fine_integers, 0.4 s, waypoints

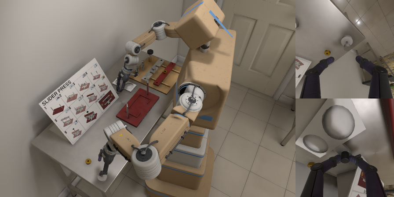R 502 -74 21, 34 24 -91, -58 82 0, 17, tips 0 -16 145, 0 17 146. L 368 488 96, 37 20 -91, -49 87 0, 56, tips 0 37 146, 0 -36 147. Base. Camera 3 922 1200, 19 -62 -76, -96 -29 0
50238,-7386,2075,-8289,25977,1776,1683,0,-1626,14530,0,1717,14569,36752,48838,9604,-6874,26303,1489,5606,0,3701,14623,0,-3565,14689,0,0,0

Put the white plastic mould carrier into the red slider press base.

49357,-7320,4802,-9301,25603,1992,183,0,719,13375,0,-1648,12730,36746,48838,9610,-6873,26302,1489,5591,0,3767,14648,0,-3601,14693,-3,1,-1
